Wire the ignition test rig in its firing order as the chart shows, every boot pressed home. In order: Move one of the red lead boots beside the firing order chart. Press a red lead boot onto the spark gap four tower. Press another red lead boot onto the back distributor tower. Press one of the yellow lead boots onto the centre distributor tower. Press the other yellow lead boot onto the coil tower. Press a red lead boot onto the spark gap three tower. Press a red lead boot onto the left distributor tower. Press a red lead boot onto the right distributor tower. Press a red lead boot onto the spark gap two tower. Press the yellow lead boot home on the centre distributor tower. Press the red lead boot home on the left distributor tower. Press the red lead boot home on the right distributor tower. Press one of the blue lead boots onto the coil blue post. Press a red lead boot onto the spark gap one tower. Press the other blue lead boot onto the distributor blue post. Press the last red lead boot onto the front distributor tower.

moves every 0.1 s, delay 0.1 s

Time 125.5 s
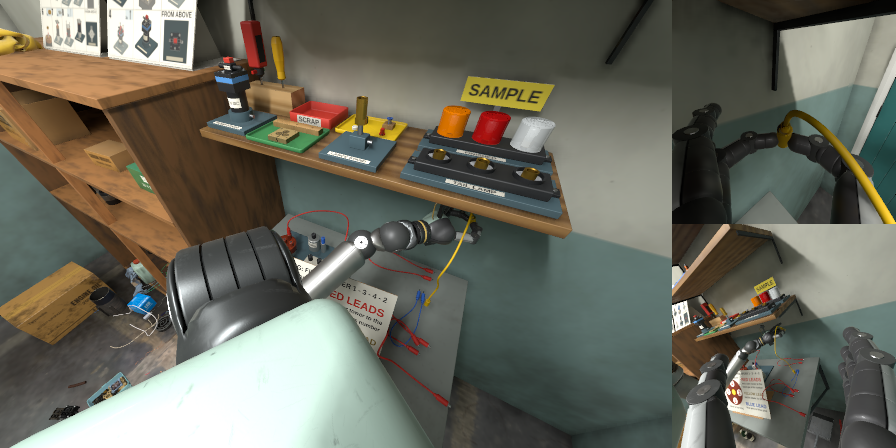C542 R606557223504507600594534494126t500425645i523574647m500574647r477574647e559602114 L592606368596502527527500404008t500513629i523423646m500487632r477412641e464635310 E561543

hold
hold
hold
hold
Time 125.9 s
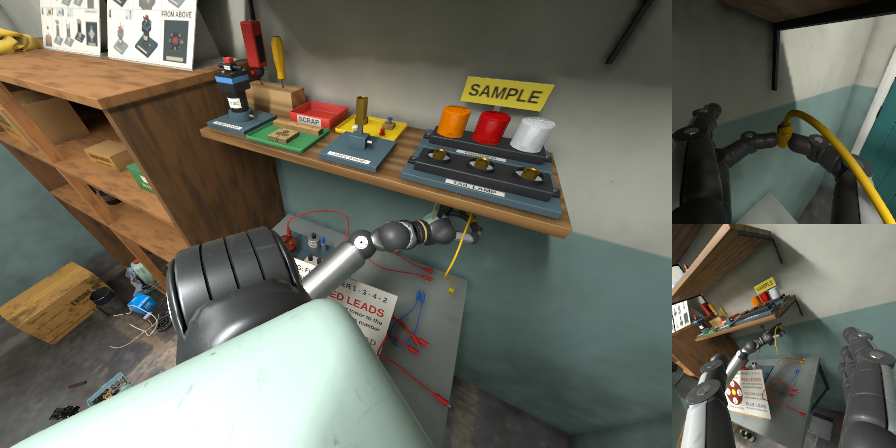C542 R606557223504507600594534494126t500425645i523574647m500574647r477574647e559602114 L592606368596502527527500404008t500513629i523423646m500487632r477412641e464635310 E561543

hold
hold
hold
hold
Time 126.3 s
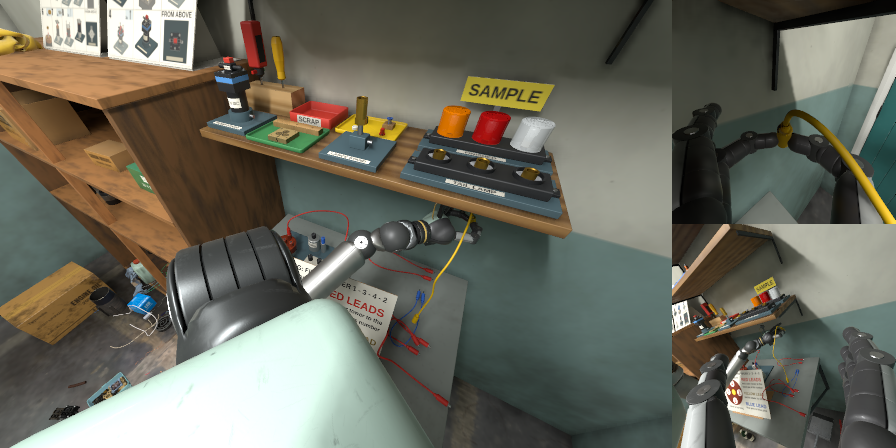C542 R606557223504507600594534494126t500425645i523574647m500574647r477574647e559602114 L592606368596502527527500404008t500513629i523423646m500487632r477412641e464635310 E561543

hold
hold
hold
hold
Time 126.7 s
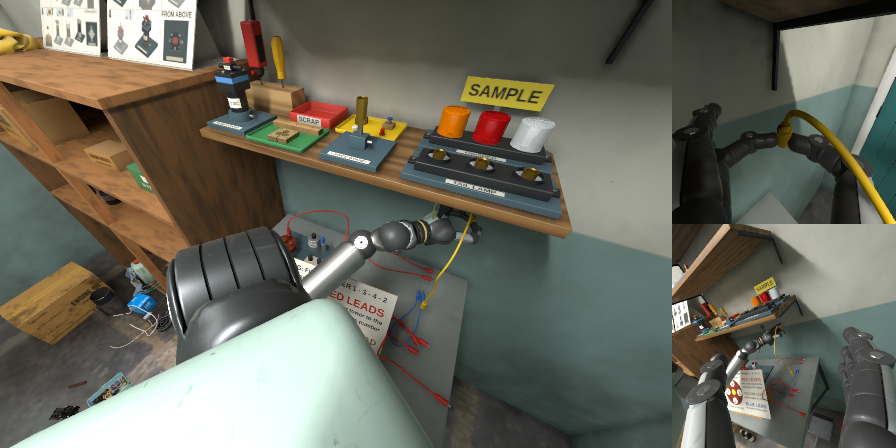C542 R606557223504507600594534494126t500425645i523574647m500574647r477574647e559602114 L592606368596502527527500404008t500513629i523423646m500487632r477412641e464635310 E561543

hold
hold
hold
hold
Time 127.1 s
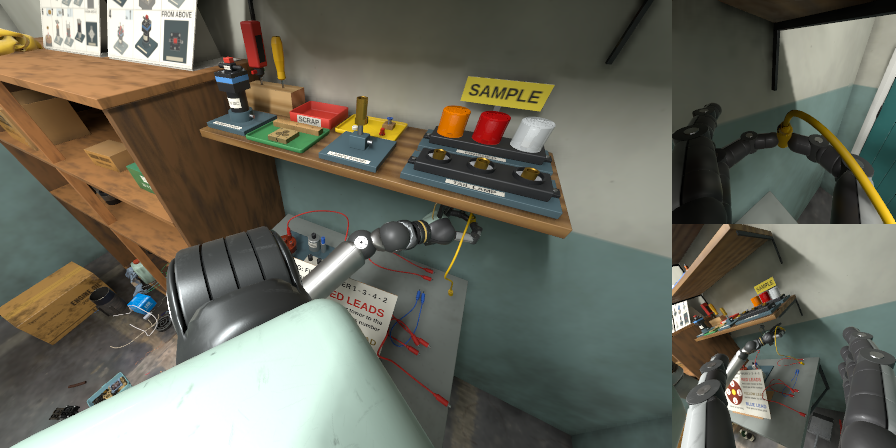C542 R606557223504507600594534494126t500425645i523574647m500574647r477574647e559602114 L592606368596502527527500404008t500513629i523423646m500487632r477412641e464635310 E561543

hold
hold
hold
hold
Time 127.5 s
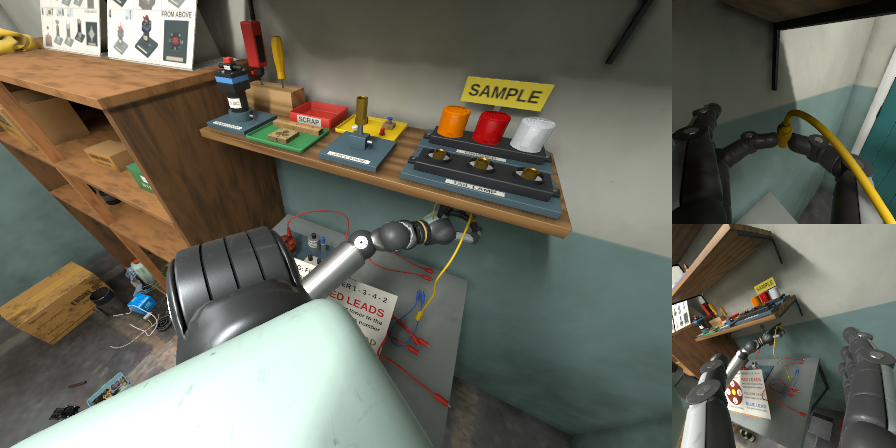C542 R606557223504507600594534494126t500425645i523574647m500574647r477574647e559602114 L592606368596502527527500404008t500513629i523423646m500487632r477412641e464635310 E561543

hold
hold
hold
hold
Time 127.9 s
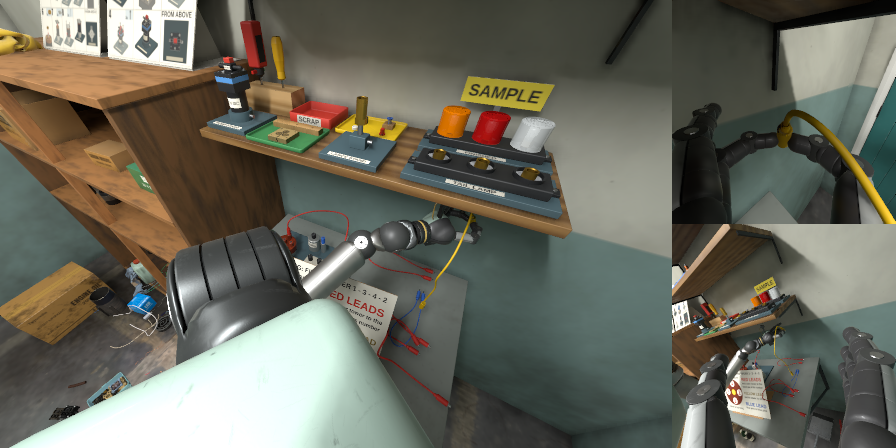C542 R606557223504507600594534494126t500425645i523574647m500574647r477574647e559602114 L592606368596502527527500404008t500513629i523423646m500487632r477412641e464635310 E561543

hold
hold
hold
hold
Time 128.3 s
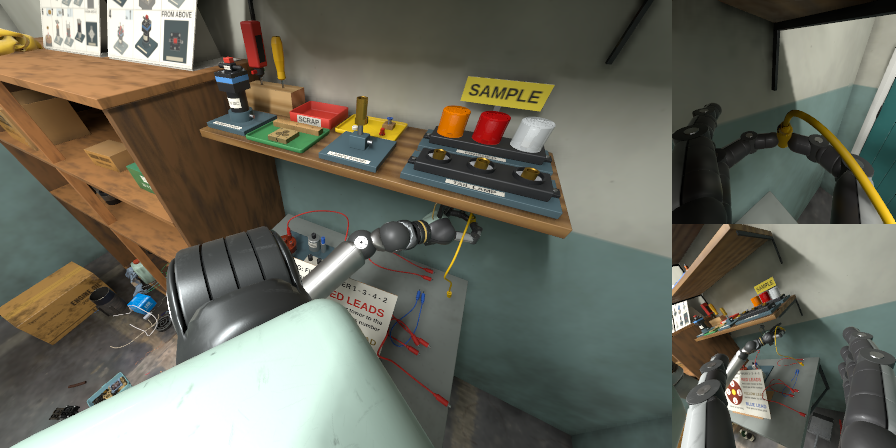C542 R606557223504507600594534494126t500425645i523574647m500574647r477574647e559602114 L592606368596502527527500404008t500513629i523423646m500487632r477412641e464635310 E561543

hold
hold
hold
hold
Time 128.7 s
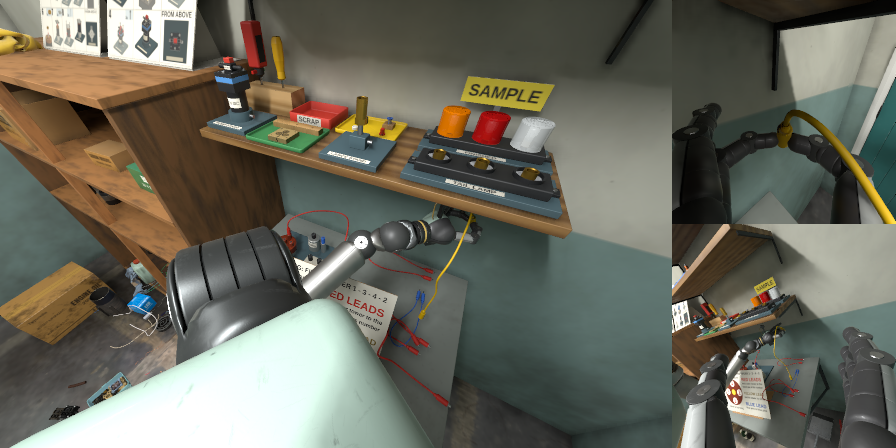C542 R606557223504507600594534494126t500425645i523574647m500574647r477574647e559602114 L592606368596502527527500404008t500513629i523423646m500487632r477412641e464635310 E561543

hold
hold
hold
hold
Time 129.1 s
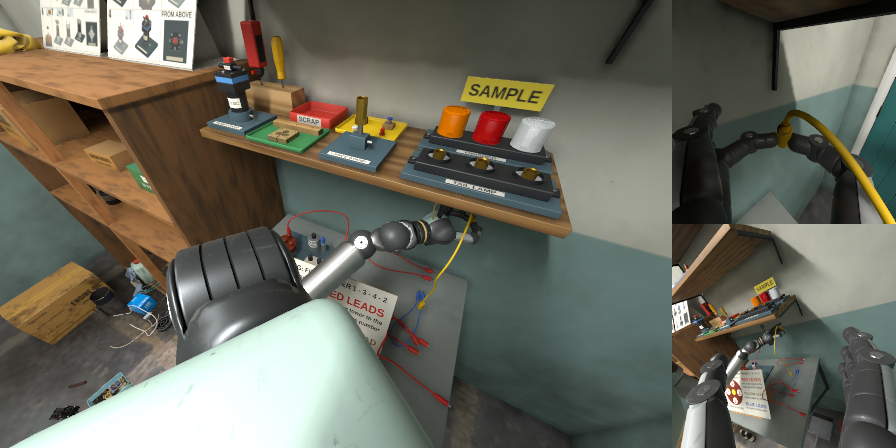C542 R606557223504507600594534494126t500425645i523574647m500574647r477574647e559602114 L592606368596502527527500404008t500513629i523423646m500487632r477412641e464635310 E561543

hold
hold
hold
hold
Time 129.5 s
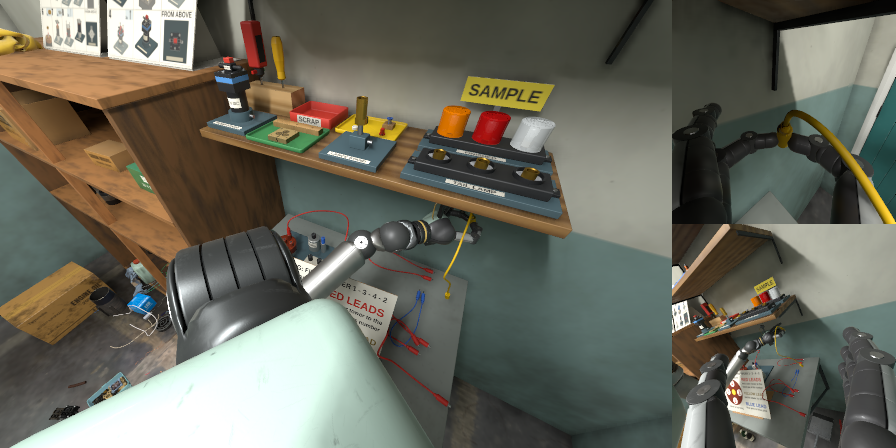C542 R606557223504507600594534494126t500425645i523574647m500574647r477574647e559602114 L592606368596502527527500404008t500513629i523423646m500487632r477412641e464635310 E561543

hold
hold
hold
hold
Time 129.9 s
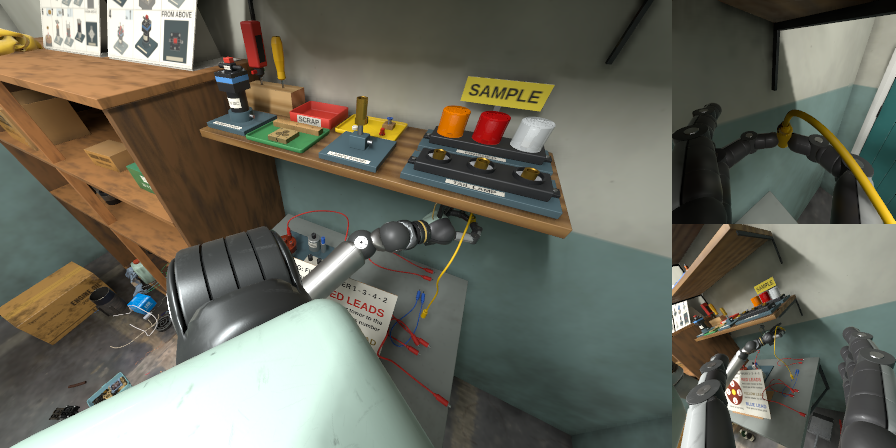C542 R606557223504507600594534494126t500425645i523574647m500574647r477574647e559602114 L592606368596502527527500404008t500513629i523423646m500487632r477412641e464635310 E561543

hold
hold
hold
hold
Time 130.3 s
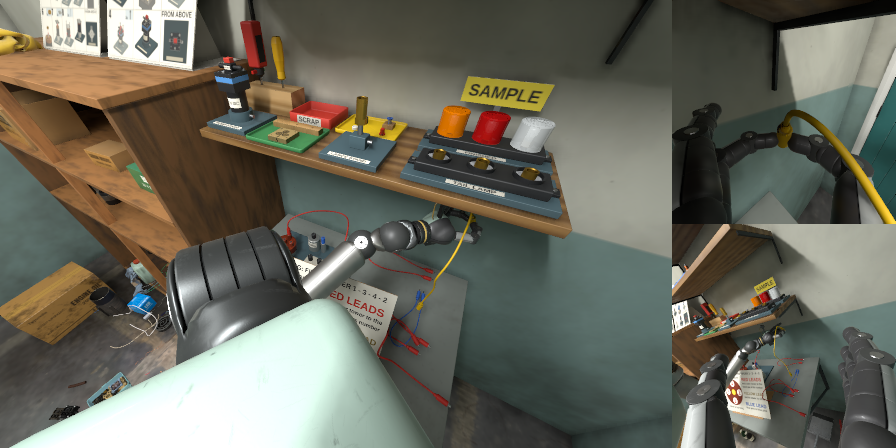C542 R606557223504507600594534494126t500425645i523574647m500574647r477574647e559602114 L592606368596502527527500404008t500513629i523423646m500487632r477412641e464635310 E561543

hold
hold
hold
hold
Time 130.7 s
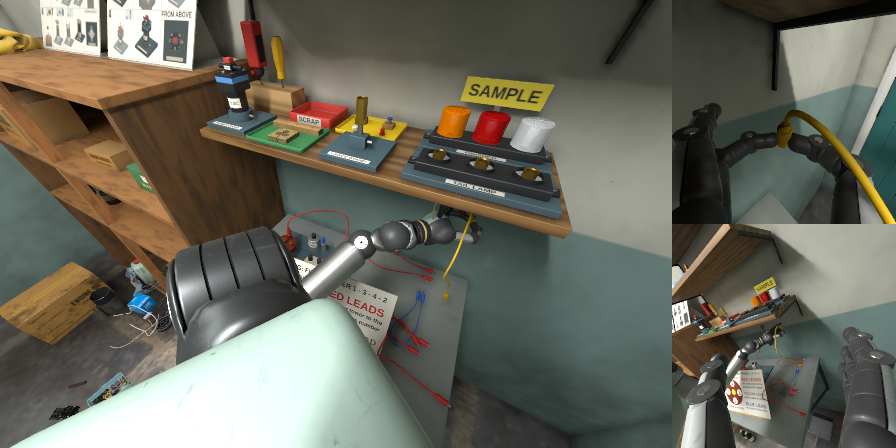C542 R606557223504507600594534494126t500425645i523574647m500574647r477574647e559602114 L592606368596502527527500404008t500513629i523423646m500487632r477412641e464635310 E561543

hold
hold
hold
L494502504499498501500
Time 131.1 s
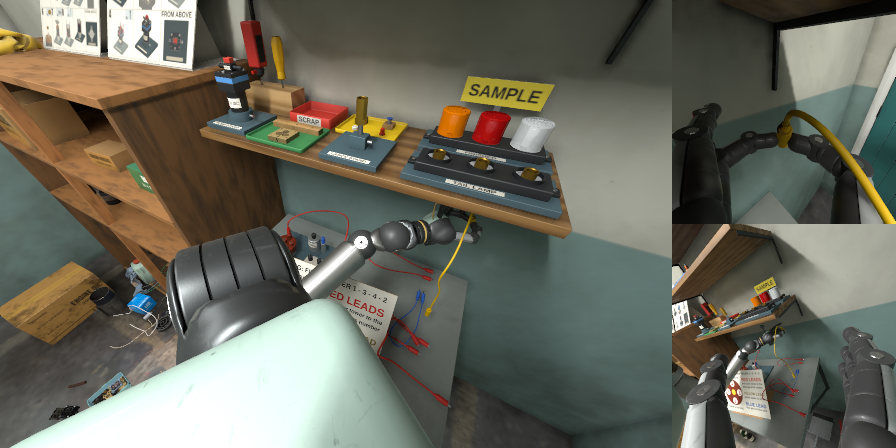C542 R606557223504507600594534494126t500425645i523574647m500574647r477574647e559602114 L592606368596502527527500404008t500513629i523423646m500487632r477412641e464635310 E561543

L489504510499495503500
L482507518498490505500
L475510525496486507500
L469513530495484510500
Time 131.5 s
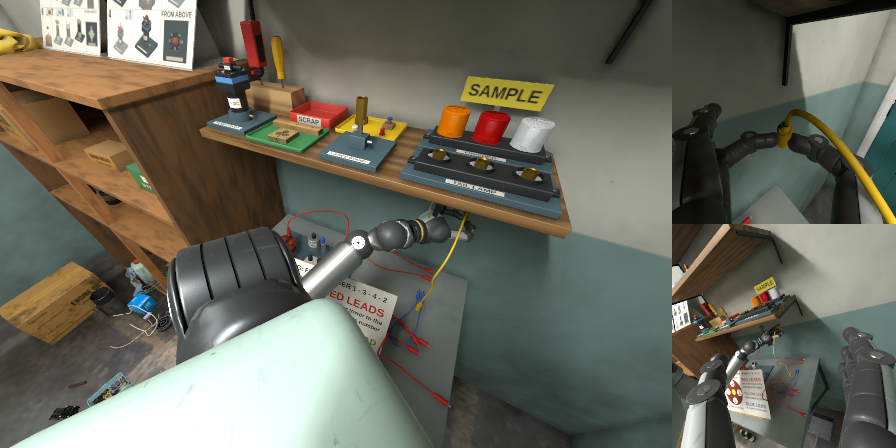C542 R606557223504507600594534494126t500425645i523574647m500574647r477574647e559602114 L586609374593508537537499407008t500513629i523423646m500487632r477412641e461635308 E561543

L466514532494483511500t500490494i500499499m500516490
L465517531493483511500t500489493m500519488
L466520529492484510500t500487492m500521486e494498502
L466522527491485510500t500485490m500523483
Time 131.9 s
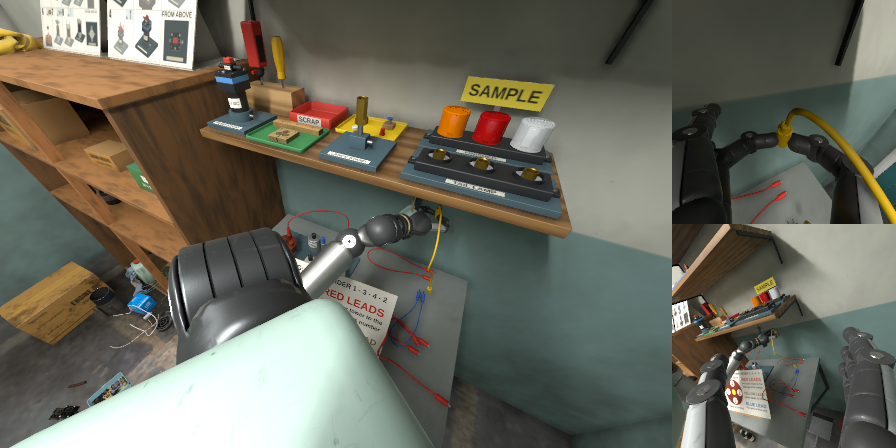C542 R606557223504507600594534494126t500425645i523574647m500574647r477574647e560602114 L572617388579526556558498419008t500513629i523422645m500487632r477412641e458635307 E561543

L466524527492486510500t500484489m500526481
L466525527493486509500t500482487m500528479
L466524527494485507500
L464519526495485505500e495499500
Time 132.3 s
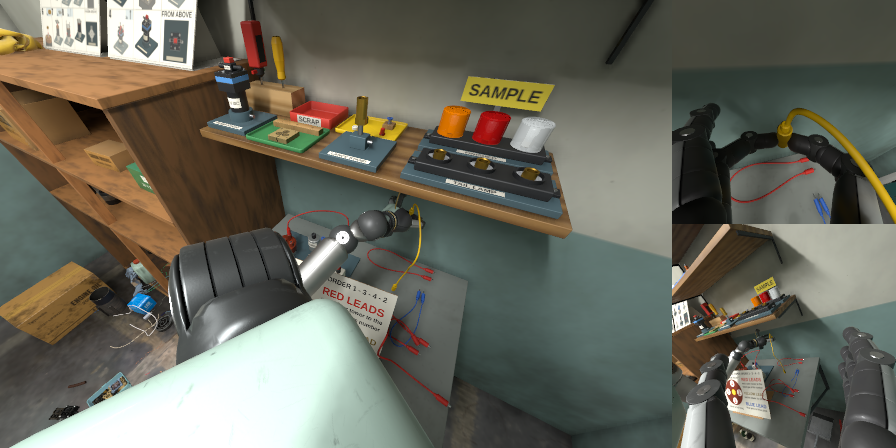C542 R606557223504507600594534494126t500425645i523574647m500574647r477574647e560602113 L557628400561543567574499433008t500513629i523422645m500487632r477412641e457635307 E561543

L462514526496485504500e492497502
L459510526497486502500t500484489i500501501m500526481e491497501
L457508527498488501500t500483488m500527480
L455507526500490501500t500486491i500502501m500523485r500501501
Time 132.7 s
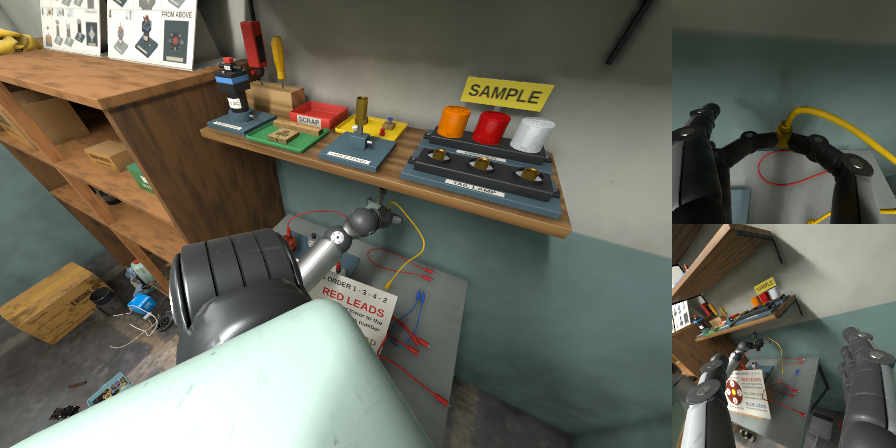C542 R606557223504507600594534494126t500425645i523574647m500574647r477574647e560602114 L540634412544549575587499450008t500513629i523422645m500487632r477412641e454634307 E561543

L457506523500492501500t500490493i500504501m500517489r500502501
L472504513t500491494i500502501m500515491r500501500e491498499
L490501504i500499500
Li500498499r500496498
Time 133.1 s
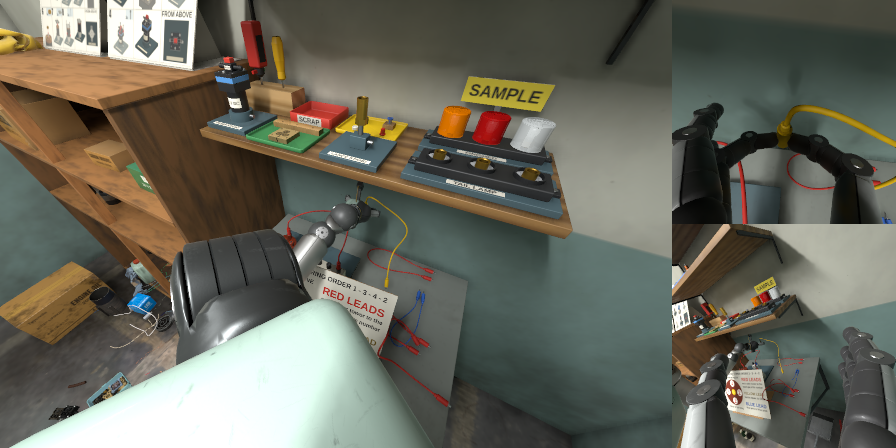C542 R606557223504507600594534494126t500425645i523574647m500574647r477574647e560602113 L526637420537550578591499458008t500513630i523425646m500487632r477416643e450633307 E561543

hold
hold
hold
hold
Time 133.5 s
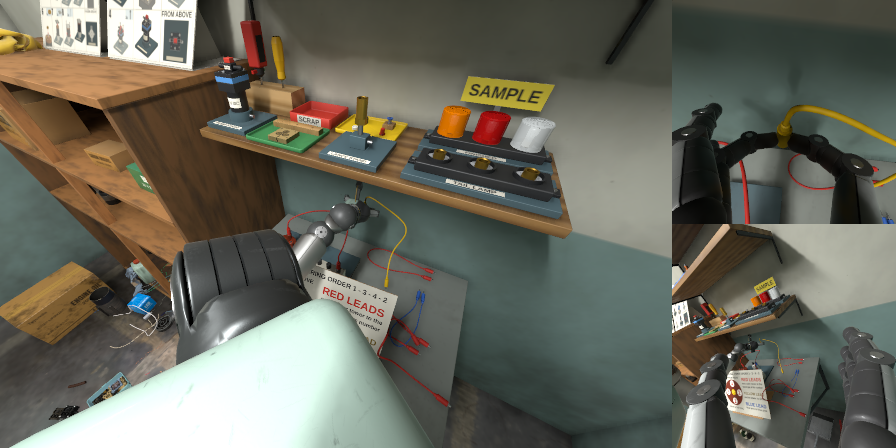C542 R606557224504507600594534494126t500425645i523574647m500574647r477574647e560602113 L526637420537550579591500458008t500513630i523424645m500487632r477414642e450633307 E561543

hold
hold
L493499501500499500500
L486498503501498500500
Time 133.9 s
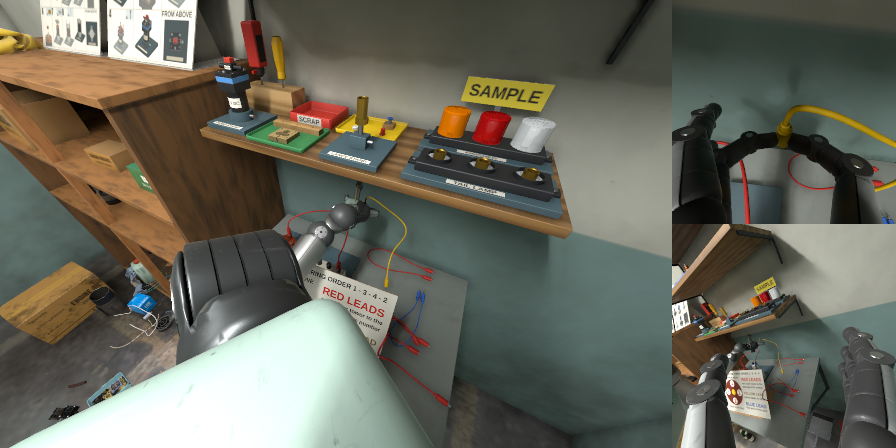C542 R606557223504507600594534494126t500425645i523574647m500574647r477574647e560602113 L526637420537550579591500458008t500513630i523423645m500487632r477414642e450633307 E561543

L475498505501498500500
L465499506501498500500
L457500503501498500500e482496488
L455501499501499501500e478495485
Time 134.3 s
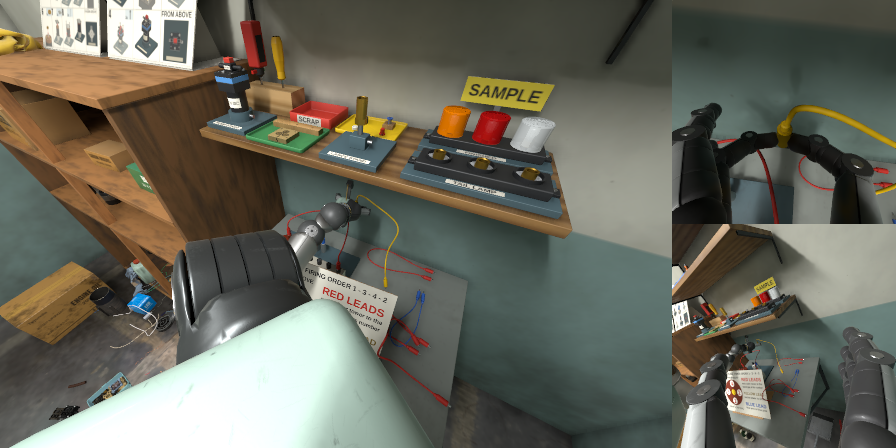C542 R606557223504507600594534494126t500425645i523574647m500574647r477574647e560602113 L514636422534549580592500461008t500513630i523423645m500487632r477414642e445632303 E561543

L454504494e477494483
L456506490500501502500e477493480
L457506486499500501500e477492478
L457508484498499500500e479492476
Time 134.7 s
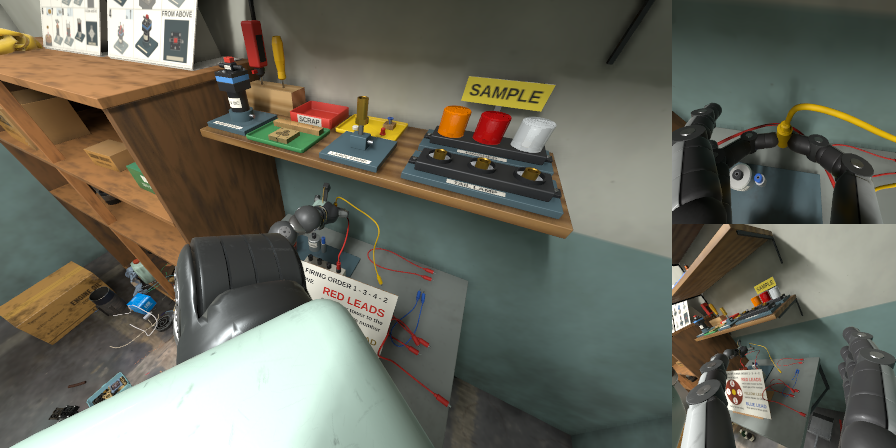C542 R606557224504507600594534494126t500425645i523574647m500574647r477574647e560602113 L496638419533549581592503461008t500513630i523423645m500487632r477414642e435629294 E561543

L455508485498497499500e482492475
L453506488498495498500e484492476
L452506493498498497500
L453509500497502498500
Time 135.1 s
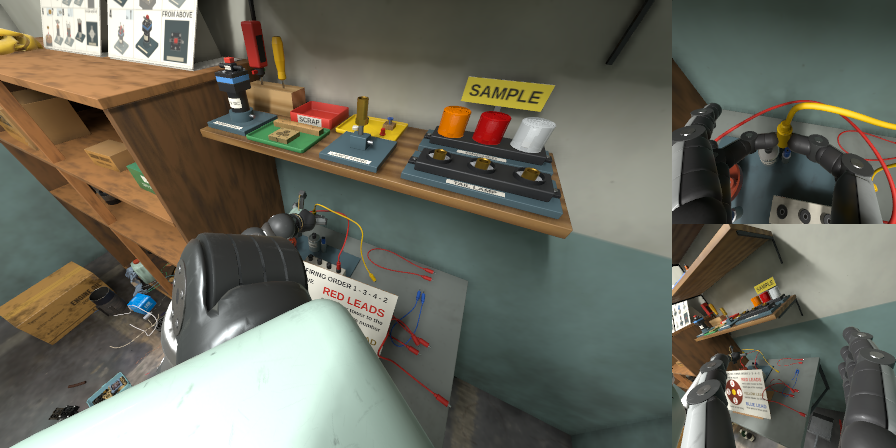C542 R606557224504507600594534494126t500425645i523574647m500574647r477574647e560602114 L476642414530551581594500465008t500513630i523423645m500487632r477414642e427625285 E561543

L457514507497506500500
L459521511497509501500
L464527510498509502500
L469530507499506502500t500490494i500499500m500516490
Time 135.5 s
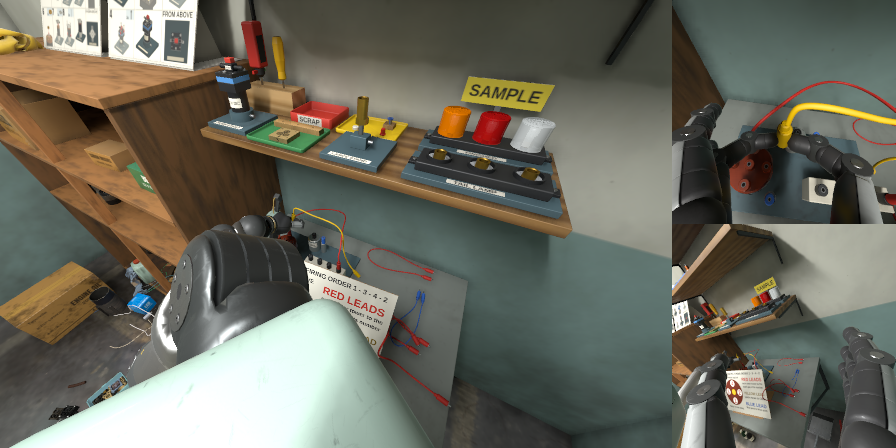C542 R606557224504507600594534494126t500425645i523574647m500574647r477574647e560602114 L458649416538554575590498456008t500513630i523423645m500487632r477414642e419619289 E561543

L476531505501503501500
L484529503503501499500t500491495m500515491
L492526501505500498500
L496522501506499498500
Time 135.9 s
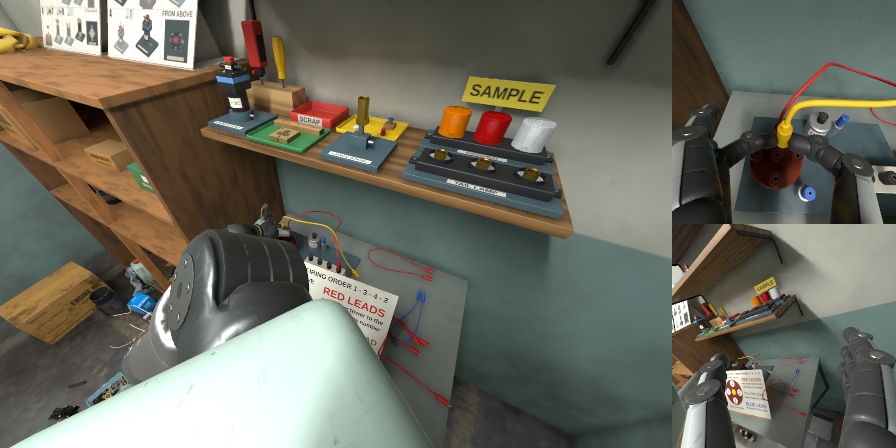C542 R606557224504507600594534494126t500425645i523574647m500574647r477574647e560602114 L449662418541552575588499452008t500513630i523422645m500487632r477414642e421620289 E561543

L499516501504499498500t500491494
L500509500502499499500
L500504500
L500501499501500499500
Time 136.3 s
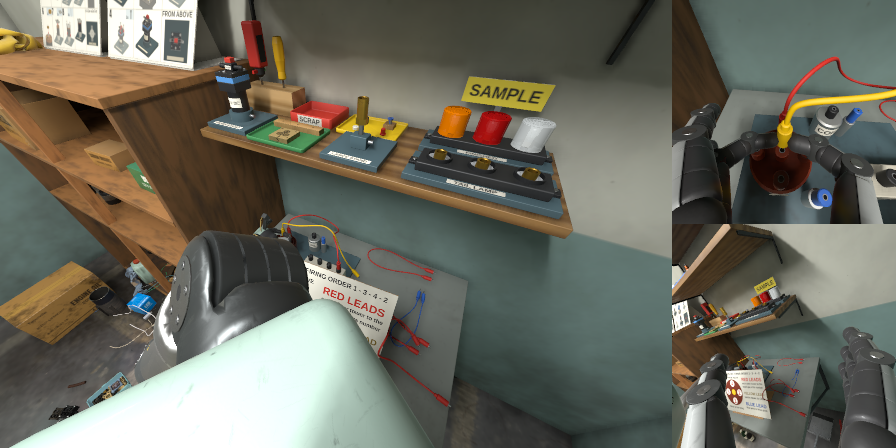C542 R606557224504507600594534494126t500425645i523574647m500574647r477574647e560602113 L449668419542547578588500453008t500513630i523422645m500487632r477414642e424622289 E561543

hold
L499499500500500500500
hold
hold
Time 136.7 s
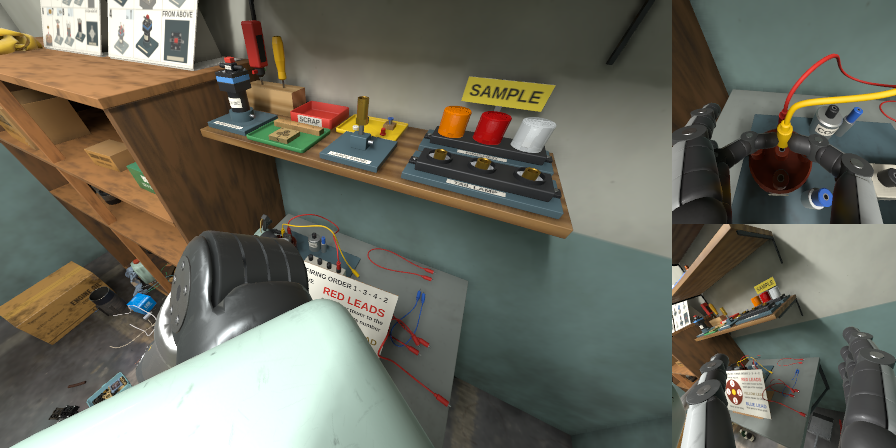C542 R606557224504507600594534494126t500425645i523574647m500574647r477574647e560602114 L449668419542546578588500453008t500513630i523422645m500487632r477414642e424622289 E561543

hold
hold
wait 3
L500504499501500499500
L499508499502500498500
